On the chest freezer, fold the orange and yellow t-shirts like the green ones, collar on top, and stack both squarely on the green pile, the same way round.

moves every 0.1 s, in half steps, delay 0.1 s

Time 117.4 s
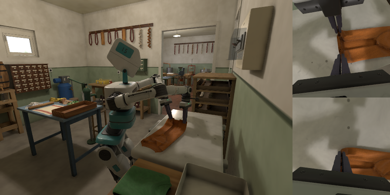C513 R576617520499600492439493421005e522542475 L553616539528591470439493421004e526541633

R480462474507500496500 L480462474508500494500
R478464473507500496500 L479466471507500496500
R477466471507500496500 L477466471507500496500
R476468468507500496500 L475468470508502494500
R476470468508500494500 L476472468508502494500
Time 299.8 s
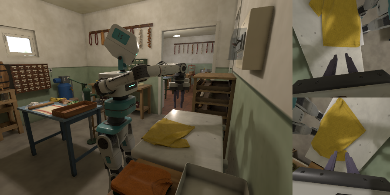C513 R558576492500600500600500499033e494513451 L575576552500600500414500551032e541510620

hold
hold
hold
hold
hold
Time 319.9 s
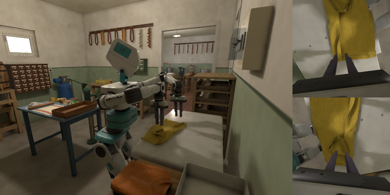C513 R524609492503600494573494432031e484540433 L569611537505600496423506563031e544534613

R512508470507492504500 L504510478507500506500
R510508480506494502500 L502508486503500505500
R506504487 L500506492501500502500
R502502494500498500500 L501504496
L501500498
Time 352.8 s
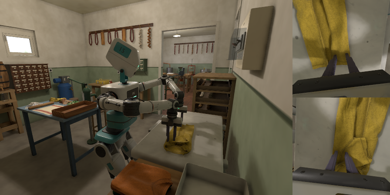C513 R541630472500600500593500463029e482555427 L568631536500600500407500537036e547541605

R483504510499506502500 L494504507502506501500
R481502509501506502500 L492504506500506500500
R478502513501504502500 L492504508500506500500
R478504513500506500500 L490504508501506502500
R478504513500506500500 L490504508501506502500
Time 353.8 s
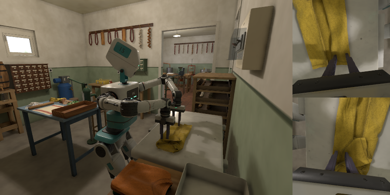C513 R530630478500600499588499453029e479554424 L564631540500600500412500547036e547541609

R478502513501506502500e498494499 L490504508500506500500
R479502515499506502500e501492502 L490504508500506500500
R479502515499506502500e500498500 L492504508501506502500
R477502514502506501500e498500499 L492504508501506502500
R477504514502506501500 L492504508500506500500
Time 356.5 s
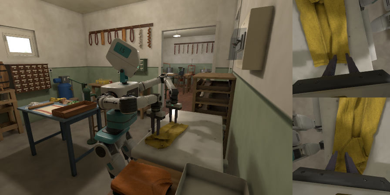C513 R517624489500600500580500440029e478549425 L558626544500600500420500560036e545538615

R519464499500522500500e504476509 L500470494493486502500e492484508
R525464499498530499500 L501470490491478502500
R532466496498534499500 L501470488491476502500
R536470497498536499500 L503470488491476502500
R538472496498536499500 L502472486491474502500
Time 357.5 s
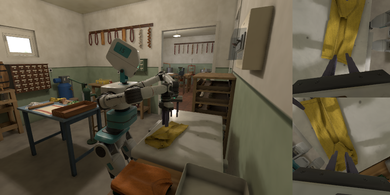C513 R535607488499600497535497406029e485540434 L559611538500599486403503524036e542533619

R552490500497534497500 L501486482491476502500
R552494500498534499500 L501488480491476502500
R552496498498536499500 L501490480491476502500
R552498500497536497500 L501492480491476502500e494488498
R551500502497536497500 L501494482491476502500
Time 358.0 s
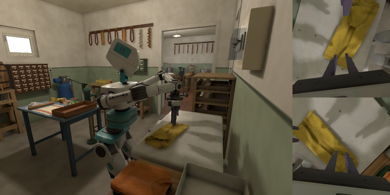C513 R551605487498600495497495400029e493539445 L560607532503597477400502498033e540531620

R549502503499536498500 L499496481491474502500
R549506503499536498500 L500498479491474502500
R546508505497536497500 L500500479491476502500
R544508506496534499500 L499502481491476502500
R542508507498534499500 L498504483491476502500
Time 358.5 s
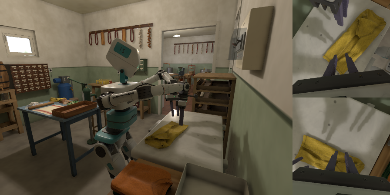C513 R564606488497600493463493407029e501542458 L559606526508595471404499473033e540529619

R539510509499536498500 L499506481491476502500
R535512510497534497500 L498508483491476502500
R530512510497532497500 L498508485491476502500
R524512511497528497500 L497508487492480500500
R518510509499526498500 L497510489494484500497
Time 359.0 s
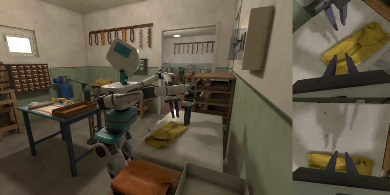C513 R573608490496600493437492423029e505546470 L559608522513593466412495454033e540528618

R514510508498522499500 L496508491496484501500
R510510509498518499500 L496508493496486501500
R508508508498514499500 L497506495496490501500
R505504505498510499500 L499506496496492501500
R503504505500508500500
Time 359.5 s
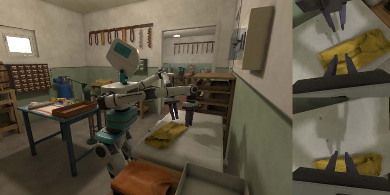C513 R577611493495600492423491437029e507550481 L558610520517591463419492442030e540527616

L498502499500498500500e497492495
hold
hold
R502500501
hold
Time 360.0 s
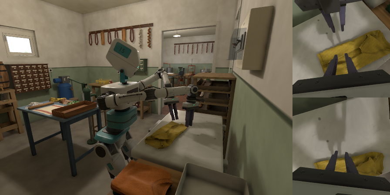C513 R577612493494600492421491440029e507551483 L558611519518591463420491440030e539526616

hold
B500500501
B500500510
B500500526
L501500502 B500500543
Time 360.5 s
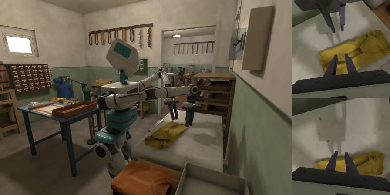C513 R578612496495600492422491438029e510551486 L558610522519591463422492438030e537526619

R501500504 B500500555
B500500560
R499500502 L499500502 B500500558
B500500549
B500500535
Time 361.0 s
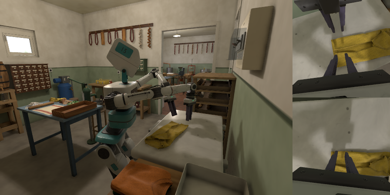C513 R585612524496600491435491424029e519551500 L561610545525591467435491425030e522527635

L501500498 B500500517
R501500496 L501500496
hold
R501500498
hold
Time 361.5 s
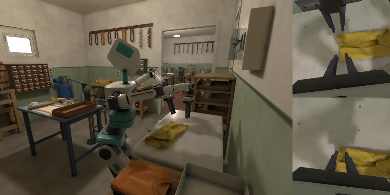C513 R586612533497600491440491420029e522551504 L561610553528591469440491421030e516527640

hold
hold
R500506500500500500503 L500506500
R498512501 L501512498500500500503
R496522501 L499522496
R494530498 L499530496
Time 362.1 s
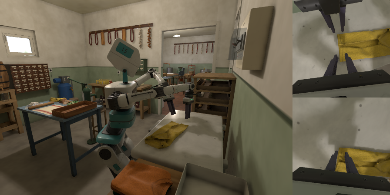C513 R586613533497600491440491420032e522551503 L561612552528591469440491421030e517527640

R494534500 L499534496
R496536501 L499534496
R496536501501500498500 L499536498
R496534499 L499534498
R498532501 L499532498
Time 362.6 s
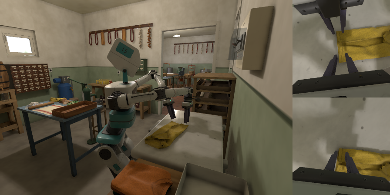C513 R584623533498600491440491420032e524554497 L561622551527591469440491421033e520530638

R498530501 L499530498
R498526501 L500526500
R498522499 L500522500e506504493
R500518500 L500516500e504500493
R500510500 L500510500
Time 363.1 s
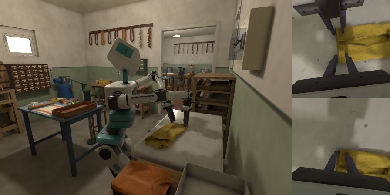C513 R584630533498600491440491420032e524557496 L560629551527591469440491421033e522533636

R500504500
L500502500
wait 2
L501502498
R499504498500500500496 L499502498500500500495
L499502498
R497502495500500500492 L499502496500500500490
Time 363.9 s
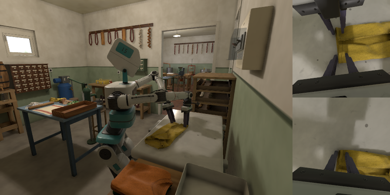C513 R584631533498600491440492420032e525558495 L560630551528591469440491421033e523533635

L497502495500500500490
R497504495500500500490 L497502497500500500490
L498502499500500500497
R499504496500500500495 L499502498500500500492
R497504495 L499502498
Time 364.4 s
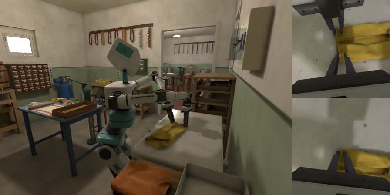C513 R583631532498600491440491420016e525557493 L560630550528591469440491421023e523533635

R497504495500500500496 L497504497500500500490
R497504495 L497504495
R497504495 L495504495
R497504495
hold
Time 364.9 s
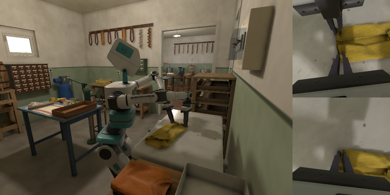C513 R582631532498600491440492420012e525556491 L559630549528591469440491420012e523533634

hold
R501504498499500502494 L500504500502500501494
R499504498499500502494 L498504499502500501494
R499504498500500500494 L498504499499500502494
R501504498
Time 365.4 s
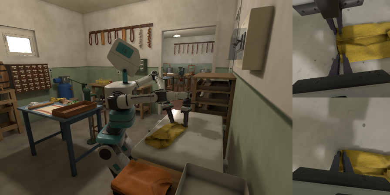C513 R582631531498600491440491420005e525556491 L559630548528591469440492420004e523533634

hold
hold
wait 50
R499500498 L498498499502500501500
R497494495 L497492497502500499500
R496484493502500499500 L495484495503500497500
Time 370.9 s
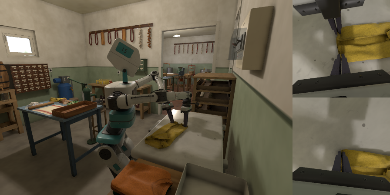C513 R582631531498600491440491420004e525556490 L558630549528591469440491420004e523533634

R494472490505500497500 L494474492505500497500
R491462487507500496500 L491462487507500498500
R486458484508500494500 L488456482507500496500
R483452479508502494500 L485454479508500494500e490460470
R482452474507502496500 L482452476508500494500e487458465
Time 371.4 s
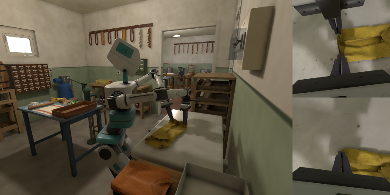C513 R580623528502600496440497420004e524550479 L556621546531591474440497420004e522527630

R481454472507500496500 L479454471508500494500
R477456471508498494500 L477456469508500494500
R474456468508500494500 L476458466508500494500
R473458463509500496500 L472460465508500494500
R473464462509500496500 L471462463507500496500
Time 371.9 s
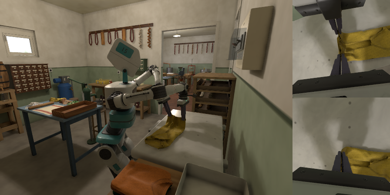C513 R573609519508600504440508420004e517541457 L549608537537591481440508420004e518515616

R471466461507500496500 L472466459507500496500
R467470460507500496500 L470470459508500494500
R469472456508500494500 L467472456508500494500
R469476456508500494500 L467476456508500494500
R470480459507500496500 L470482459508500494500
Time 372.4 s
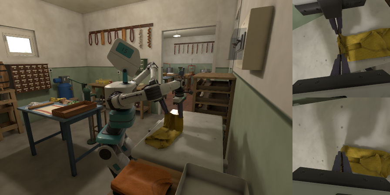C513 R565601509513598511441517421004e509539443 L542599526541590488441516421004e514510604

R474488466505500497500 L474486466505500495500e478486450
R478492473502500499500 L480490474505500497500e481488464
R486494482502500499500 L488494482
R492496490 L492498490
R497500495 L497498495
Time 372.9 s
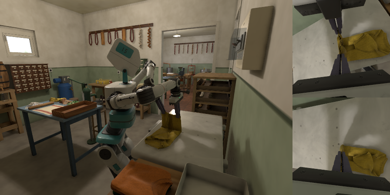C513 R559597500517597516442523422004e500540431 L535596518545589493442523422004e510506592

hold
R500500500
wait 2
R501500502 L499502502501500498500 B500500499
B500500497
R501500502 L501500502 B500500495
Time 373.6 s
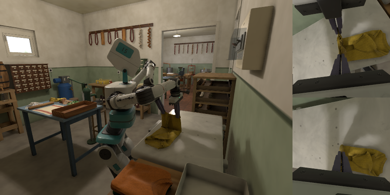C513 R558597499517597516441523422004e499540431 L535596517545589492441523422004e509506591

R503500505500498500500 L503498505500498500500 B500500494
R504500509 L502500507 B500500492
R503500511500498500500 L502500509502498501500 B500500490
R505500512502496501500 L504500509502496501500 B500500488
R506500514502496501500 L505500512500496500500 B500500486
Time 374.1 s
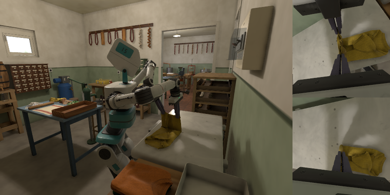C513 R558597498517597516440523423004e497540431 L534596516545589492440524423004e511506589

R507500519500496500500 L504500516500496500500 B500500485
R508500523501494498500e512490516 L505500518500494500500 B500500484
R510500525501494498500 L505500520500494500500 B500500483
R510500525500494500500 L507500521500494500500 B500500481
R512500526500494500500 L508500523500494500500 B500500480
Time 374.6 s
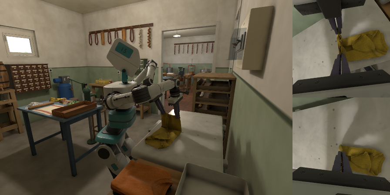C513 R557597497518597516440524424004e494538431 L534596515545589491440523424004e513505589

R513500528500492500500 L508500525500492500500 B500500479
R512500532500492500500 L508500525500492500500 B500500478
R512500532500492500500 L507500527502492501500 B500500478
R516500533501492498500 L509500527502492501500 B500500477
R515500535501492498500 L509500527500490500500 B500500477
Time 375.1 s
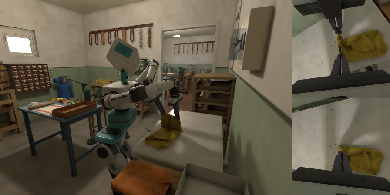C513 R556597495517597516439523424004e490538433 L534596514545589491438524425004e518504586

R515500537500492500500 L509500529500490500500 B500500477
R515500537500490500500 L508500531500492500500 B500500477
R515500537500490500500 L510500530500490500500 B500500476
R517500538500492500500 L510500530500490500500 B500500476
R517500538501492498500 L510500530500490500500 B500500477
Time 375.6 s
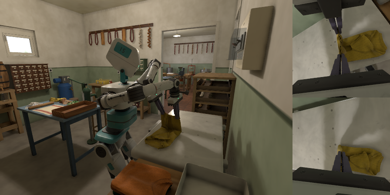C513 R556597495517597516438523425004e487538437 L534596513545589491438523425004e522503585

R515500537501490498500 L510500530500492500500 B500500478
R515500537500490500500 L509500529502492501500 B500500479
R515500535500492500500 L509500529502490499500 B500500479
R515500535500492500500 L509500529501490498500e493492519 B500500480
R514498533500492500500 L507500527500492500500e494494521 B500500481
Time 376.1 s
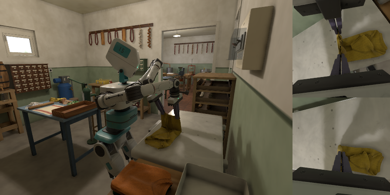C513 R556597495518597515439523425004e484538440 L534596513545589491439524425004e525503583

R512500532501492498500 L508500525500492500500e501496519 B500500483
R512500530501492498500 L508500523500492500500e502498517 B500500484
R513500527502494501500 L508500523500494500500e502498517 B500500485
R512500526502494501500 L506500522502494501500e500498515 B500500487
R510500525500494500500 L505500518502494501500 B500500488
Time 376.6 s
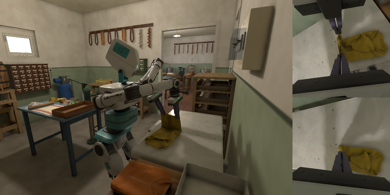C513 R557597496517597516439524424004e483539444 L534596514545589491439523424004e528502583

R509500521500494500500 L506500516500494500500 B500500490
R507500519 L506500516 B500500492
R508500517501496498500 L505500514500496500500 B500500494
R506500514 L503500511 B500500495
R504500509500498500500 L502500509500496500500
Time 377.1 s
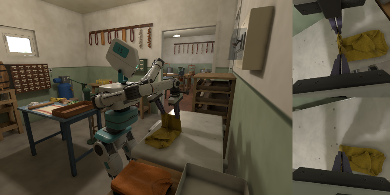C513 R557597498517597517441524423004e482539447 L534596515545589492440523423004e529502583

R502500507 L502500507
R502500507500498500500 L503500505
R503500505 L501500504
hold
hold
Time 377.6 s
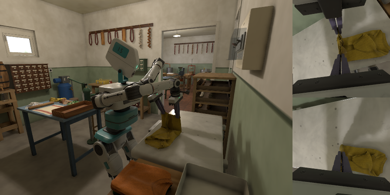C513 R558597499517597517441524423004e483539448 L535596517545589492441523423004e529502584

hold
hold
Le519516499
Le537532500
Le542540499
Le540540497
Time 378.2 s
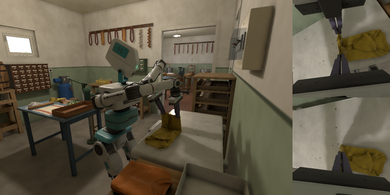C513 R558597499517597517441524423004e483540448 L535596517545589492441523423004e533505584

R498498499 L499500498e531534492
R495498495 L495498495502498499500e513514483
R490498485502500499500 L488498484503498497500
R478496473505500497500 L477496471505500495500
R471496463505500495500 L471496463507500496500
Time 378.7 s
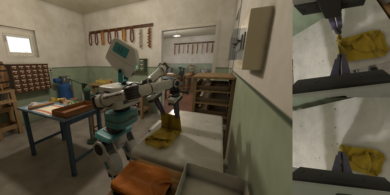C513 R556596497518597518442525423004e482539446 L533595514546588494442525423004e539511580

R469498456508500494500 L468498458507500496500
R467502456508500494500 L467502456507500496500
R465506455507500496500 L467506454506500493500
R467508456507498496500 L467510456506500493500
R467512456507498496500 L468512458508500494500
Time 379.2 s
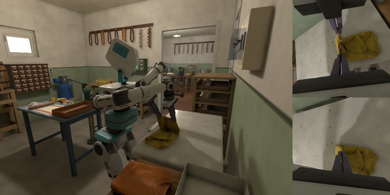C513 R547597485523594524443533425004e469542431 L524596502551586500444534425004e531510561

R470514459507500496500 L470514459507502496500
R473516463507500496500 L471516461505502495500
R477516471507500496500 L476516468505500495500
R483512479 L485512479
R491508489 L492506490501500498500e496512484
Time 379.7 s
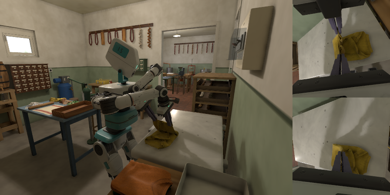C513 R539601474528591531445541427004e454549419 L516600492555583506445541427004e520514544

R499502498500500500500 L497502497
R500500500
hold
R500500500
L502500501
R501500502 B500500499
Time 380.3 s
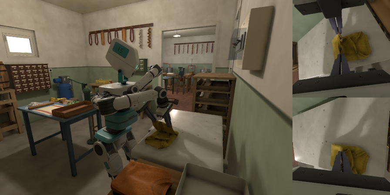C513 R539601474528591531445541427004e454549419 L515600491555583506445541427004e520515543

L501500502 B500500498
R501500502 L501500502 B500500496
R503500503500498500500 L503500503502498501500 B500500494
R505500505 L503500505 B500500492
R506500508500498500500 L503500505500498500500 B500500490
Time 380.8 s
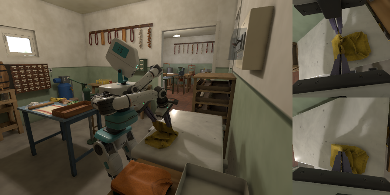C513 R538601473528591530444541428004e453549419 L515600491555583506445542428004e521515542

R508500510501496498500 L504500507500496500500 B500500489
R509500513 L508500510500496500500 B500500487
R511500513500496500500 L509500513500496500500 B500500486
R512500516500494500500 L509500513500496500500 B500500484
R514500518500494500500 L511500513500494500500 B500500483
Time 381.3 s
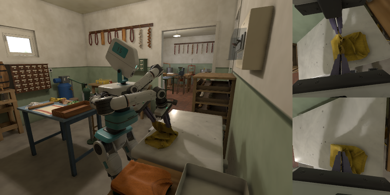C513 R537601471529591530444541428004e450549420 L514600490555583505443541429004e522515539

R515500521500494500500 L512500516500494500500 B500500482
R516500523500494500500 L514500518500494500500 B500500481
R518500526500494500500 L514500518500492500500 B500500480
R518500526500492500500 L514500518500492500500 B500500479
R520500524500492500500 L515500521501492498500 B500500478
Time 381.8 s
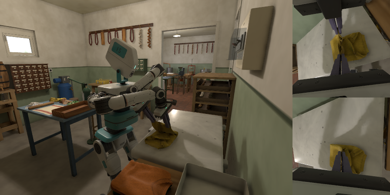C513 R536601471529591530443541429004e448549423 L514600489555583504443541429004e524514537

R522500527500492500500 L515500521502492499500 B500500477
R521500529501492498500 L515498521502492501500 B500500477
R523500529501492498500 L516500523500490500500 B500500477
R523500531500492500500 L518500526500490500500 B500500476
R523500531500492500500 L518500524500492500500 B500500476
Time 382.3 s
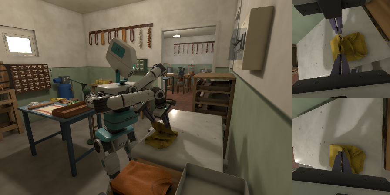C513 R536602470529591530442541430004e445549427 L513600488555583504442542430004e527513531

R524498532500490500500 L518500524500492500500 B500500476
R524498532500490500500 L518500524500490500500 B500500477
R524500532501492498500 L518500524500490500500 B500500477
R525500530501492498500 L516500523500490500500 B500500478
R523500529500492500500 L516500523500490500500 B500500478
